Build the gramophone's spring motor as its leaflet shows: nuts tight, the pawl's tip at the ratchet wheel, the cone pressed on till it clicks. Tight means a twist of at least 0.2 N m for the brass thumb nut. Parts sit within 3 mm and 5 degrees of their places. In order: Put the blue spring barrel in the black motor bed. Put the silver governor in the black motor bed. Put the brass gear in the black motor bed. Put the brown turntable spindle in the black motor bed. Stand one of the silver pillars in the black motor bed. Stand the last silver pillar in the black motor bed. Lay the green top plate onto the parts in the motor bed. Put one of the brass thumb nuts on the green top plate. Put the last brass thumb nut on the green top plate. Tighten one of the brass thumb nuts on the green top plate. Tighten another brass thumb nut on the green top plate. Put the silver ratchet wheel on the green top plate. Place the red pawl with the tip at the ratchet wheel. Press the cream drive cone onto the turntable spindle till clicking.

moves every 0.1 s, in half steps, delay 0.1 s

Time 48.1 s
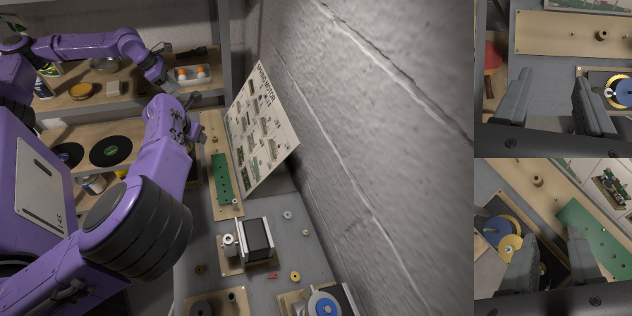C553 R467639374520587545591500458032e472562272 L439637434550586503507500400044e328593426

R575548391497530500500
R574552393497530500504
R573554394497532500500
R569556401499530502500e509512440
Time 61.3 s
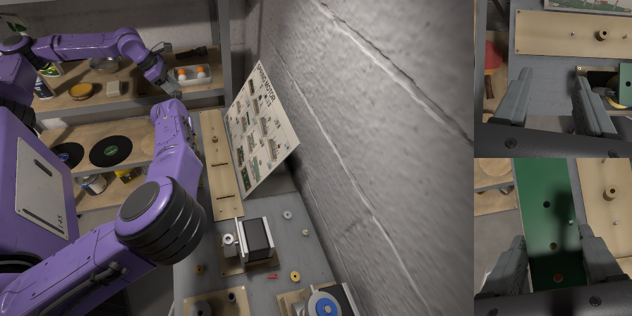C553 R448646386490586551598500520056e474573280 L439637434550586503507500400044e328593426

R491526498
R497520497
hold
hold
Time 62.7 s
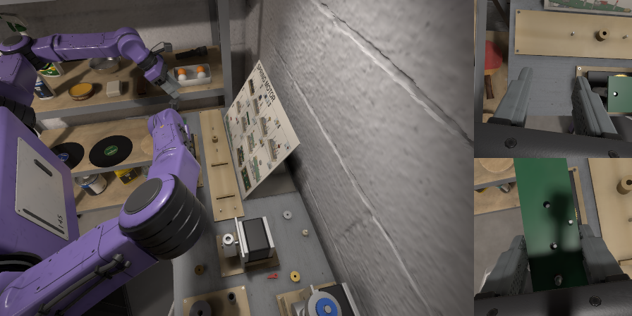C553 R446654385490586551598500520056e473575283 L439637434550587503507500400044e328593426

R501514498e496500507
R500514500
R500512500
R500514500
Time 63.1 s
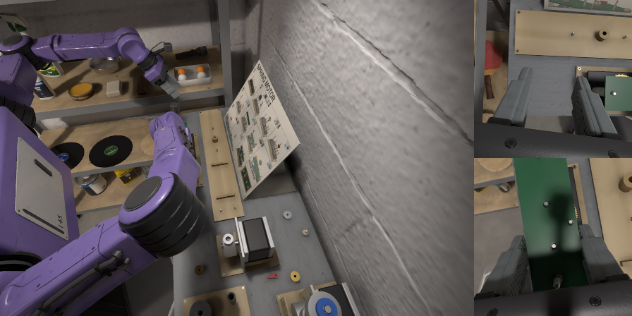C553 R446656385490586551598500520056e473575284 L439637434550586503507500400044e328593426

R500510500
hold
R500502500
hold
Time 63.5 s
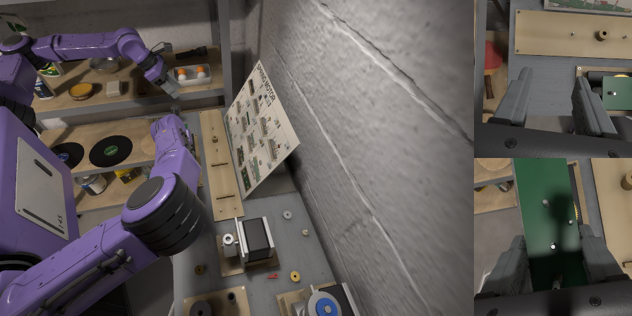C553 R446658386490586551598500520056e473576284 L439637434550587503507500400044e328593426

hold
R501502498498500499512
hold
hold
hold
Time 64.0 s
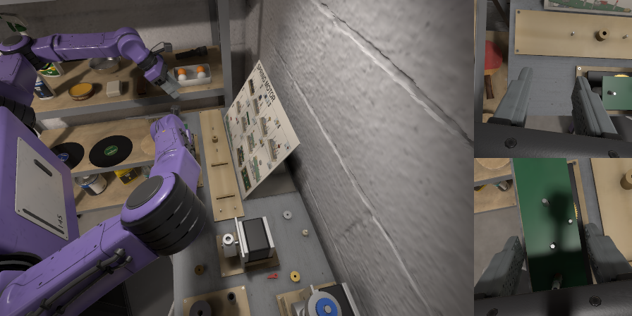C553 R446659385490586550598500520068e473576284 L439637434550587503507500400044e328593426

R498488499500502500500
R501470498500508500500
R507450495500518500500
R513440490500530500500
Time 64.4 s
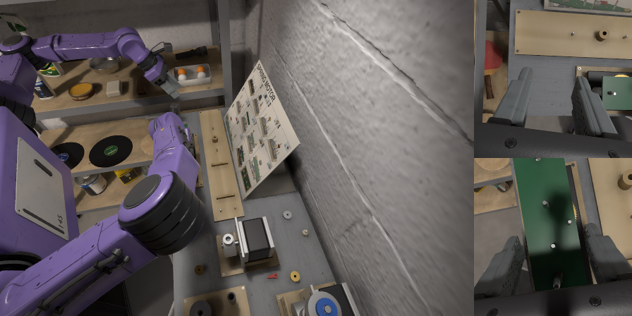C553 R446656385492586550599500517068e473575284 L440637434550587503507500400044e328593426

R522436480500538500500
R533440470500544500500
R542446459500546500500
R547454453500548500500
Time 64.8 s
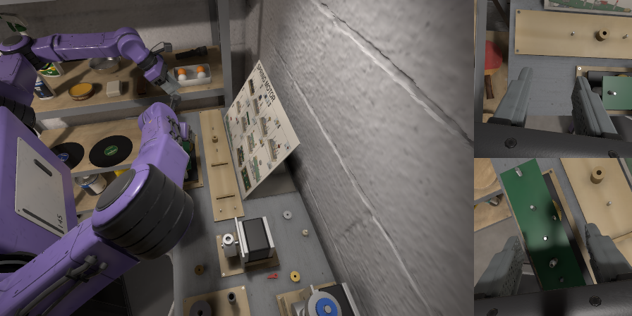C553 R450645382503586551600500495068e471566280 L439637434550586503507500400044e328593426

R552460450500548500500
R555466447500548500500
R556472445498548499500 L502496488500502500500
R556476442497548500500 L506486471500504500500
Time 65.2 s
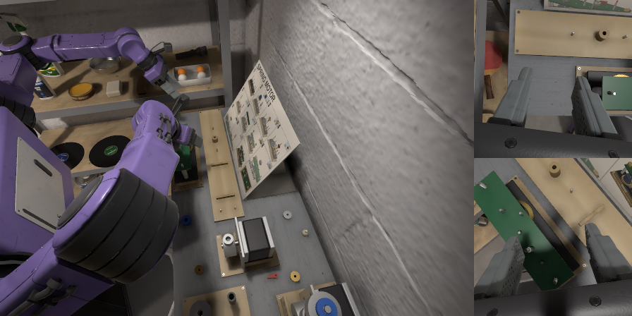C553 R459638373517586549594500467068e469558273 L439637434550586503507500400044e328593426

R557480441497548500500e484466466 L512484442502508501500
R558482439499548502500 L519490414502512501500
R558486439500548500500 L523502391500514500500
R557488438500548500500 L526510378500514500500
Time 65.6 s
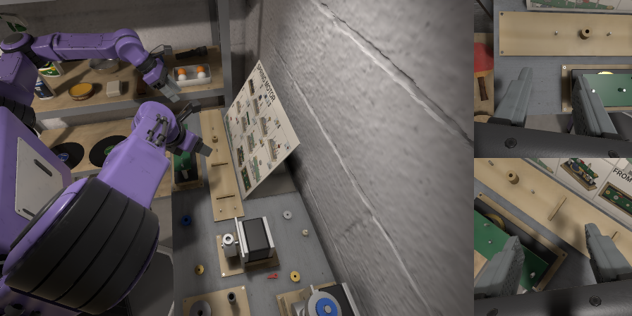C553 R469635363530586541581500441068e467552266 L442635424550587501502501400044e330591426

R557490438498548499497 L528518372499516502500
R557490438497550500500 L527522371499516502500e556482511
R557492438497550500500 L527524371499516502500e569480508
R557494438499548502500 L527526371498516499500
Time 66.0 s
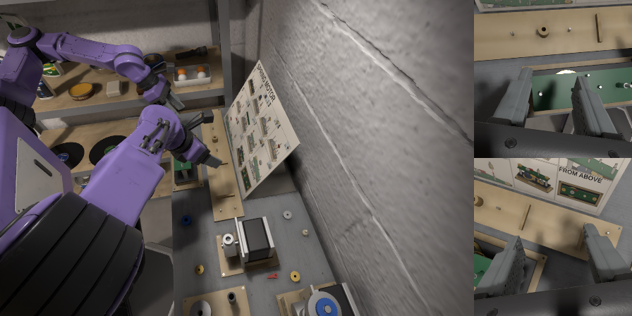C553 R479633353540586531561500421065e465549261 L446638403549587497493501400044e338587428

R557496438500548500496 L528528370498516499500
R557496435500548500500 L527528371498516499500
R555498437498548499500 L525530370500518500500
R555498437498548499500 L527530371500518500500
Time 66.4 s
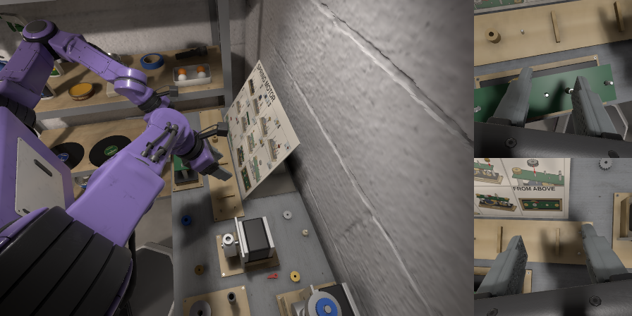C553 R489632342547586518536501407061e464547257 L451643380548587492484500401044e352583428

R554500438499548502497 L527530371500516500500
R555502437499548502500e496494489 L527530371498516499500
R554502436499548502500 L527532371497516500500
R553502437500548500500 L527534371500516500500
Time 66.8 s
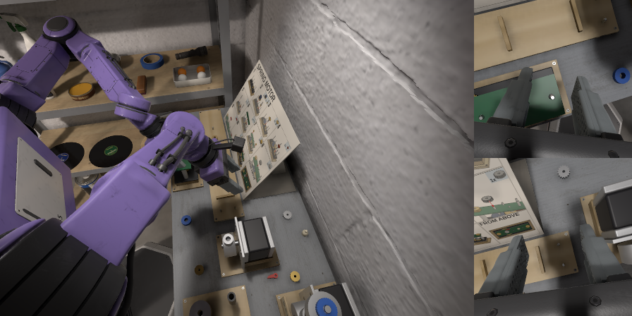C553 R498632331550587504508500400058e464547254 L456648358547587488474500403044e371580425

R553504437500548500496 L528534372500516500500
R553506437500548500500 L527534374500516500500
R553508437500548500500 L528534372498516499497
R550508437500548500500 L528534373498516499500
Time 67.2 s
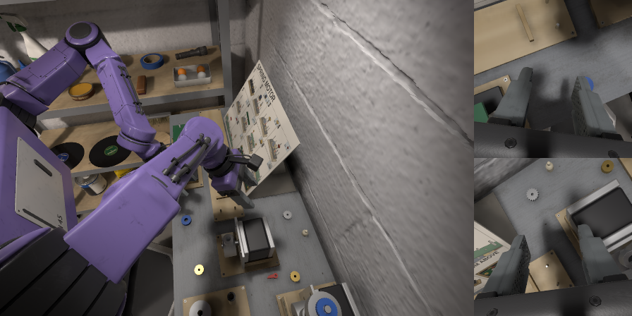C553 R507633320548587490479501402054e465547253 L460654337545588484465500406044e391580415

R550508437498550499496 L525536373498516499500
R550510437497548500500 L527536374498518499500
R550512437499548502500 L527536374498516499500
R550514437500548500500 L529538375500516500500
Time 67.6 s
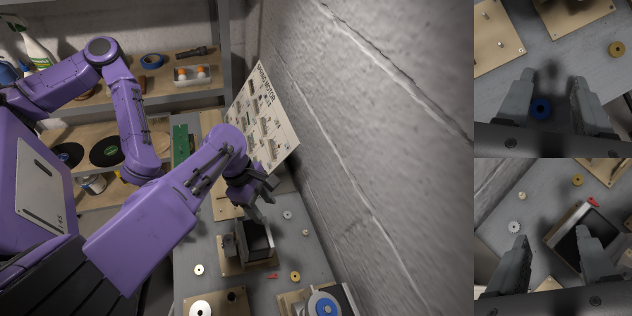C553 R516635309543587476452500412050e466548252 L465660315543588479456500410041e408584401

R548514439500548500497 L526538381500516500500
R547516440500548500500 L524536390500514500500
R547518440500548500500 L520532405498512499500
R546518442500548500500 L516530425500510497500
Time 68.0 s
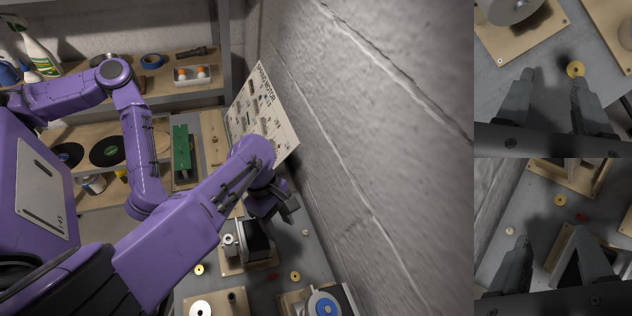C553 R525637299534587465429500430047e469552252 L469667295541588475449500414041e418590385

R546522442500548500500 L513522451500508497500
R545526443500548500500 L509514474
R542532447500548500500
R539538450500548500500
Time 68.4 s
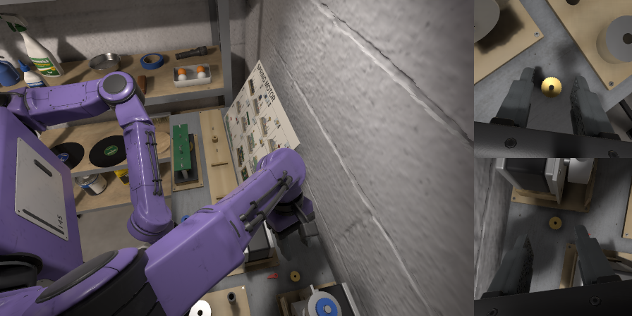C553 R533641289523587457412500453047e473557252 L471670286540588473445500417041e422594376

R532552459500544500500
R522574471500536500500
R511592483498526499500
R505602491
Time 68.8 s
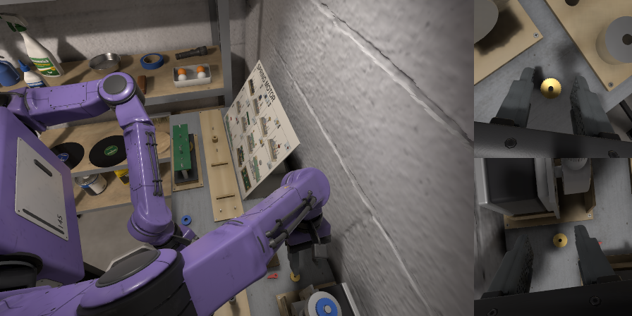C553 R538651282511588453403500476047e477565255 L471671286540587473445500417041e422595375

R501596498e517552517
R500584500e513544516
R499560502501500498500
R498534499
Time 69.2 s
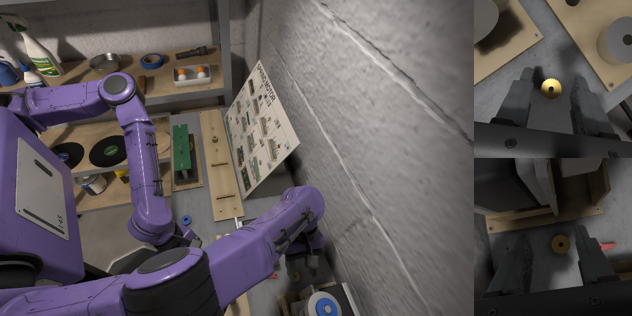C553 R538667282509587452402500480047e481575258 L471671286540587473445500417041e422595375

R500512500
hold
hold
L500520497
L501540496
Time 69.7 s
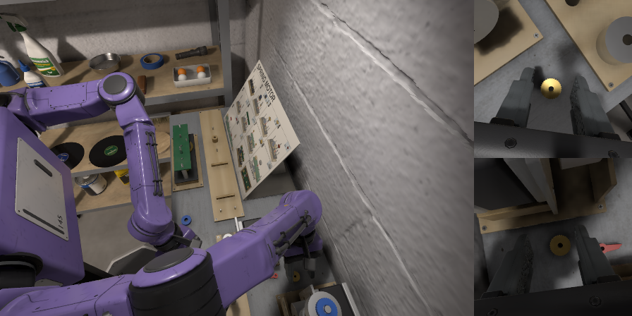C553 R538670282510587452402500480047e482577259 L471671286540587473445500417041e422595375

L500550497
L500542497
L500528500
hold
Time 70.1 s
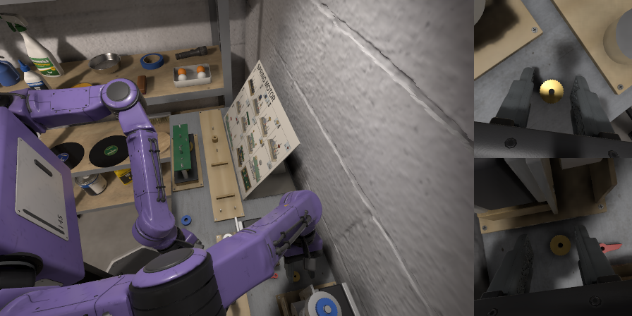C553 R538670282510587452402500480047e482577259 L471678286540588473445500417041e422599374

hold
hold
L498500499500500500478
hold
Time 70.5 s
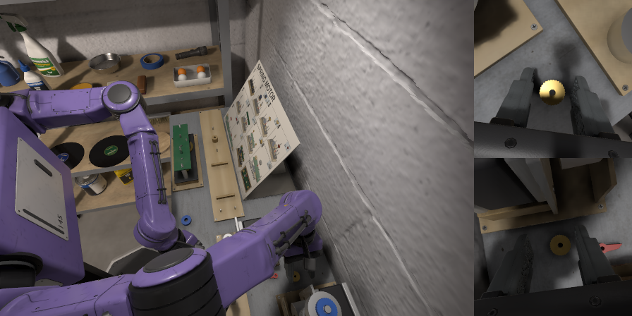C553 R538670282510587452402500480047e482577259 L471679286540587473445500417041e422600373

hold
hold
L499496502
L499482502500500500495
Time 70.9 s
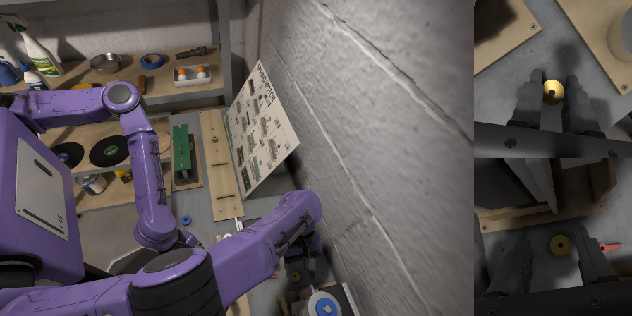C553 R538670282510587452402500480047e482577259 L471679285540588473445500417024e422600373

L499466504
L496452520500496500500
L493444543500492500500
L484442572500488500500
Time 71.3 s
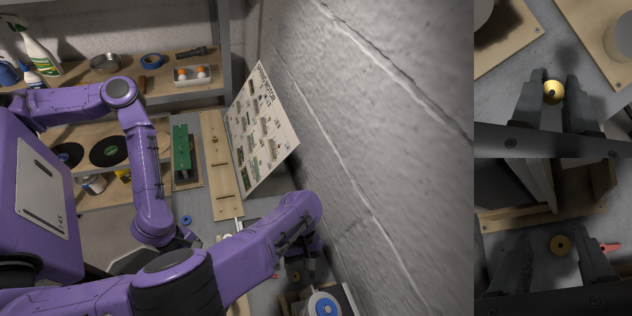C553 R538670281510587452402500480047e482577259 L471673287541587474446500416024e422597375

L479442594500484500500
L476444610502482501500
L474448619502482501500
L473452623500482503500
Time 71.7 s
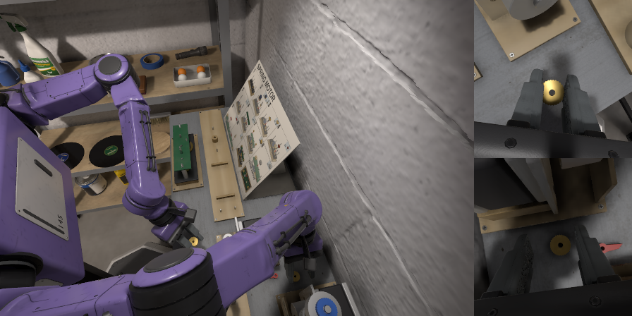C553 R538670282510587452402500480047e482577259 L467664303543587478454500411024e417589388

L473456623499484502500
L471458625502482501500
L470462626502482501500
L470464626502482501500
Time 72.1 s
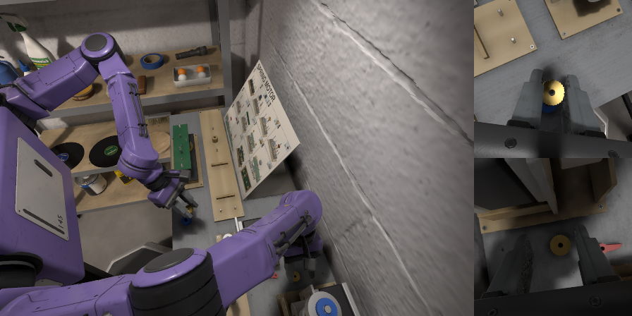C553 R538670282510587452402500480047e482577259 L463656324545587482463500407024e405583405

L470464626502482501500
L470466626500482500500
L472468628500482500500
L470470629502482501500
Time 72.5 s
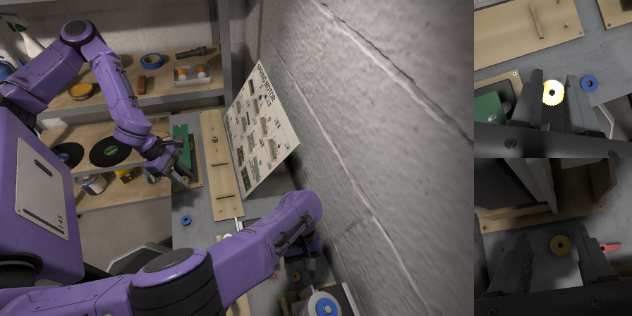C553 R538670282510587452402500480047e482577259 L458650346547587486473500404024e387579418

L470472629502482501500
L470474629502482501500
L470478629500482503500
L469480631502482501500
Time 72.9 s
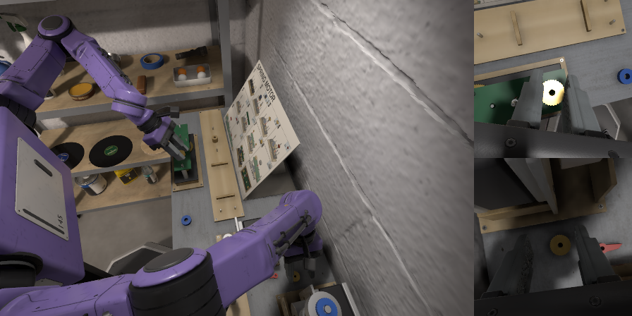C553 R538670282510587452402500480047e482577259 L453645368548587492483500401024e367580426

L469484631500482500500
L469490631500482500500
L470498629500482500500
L473508620502484501500
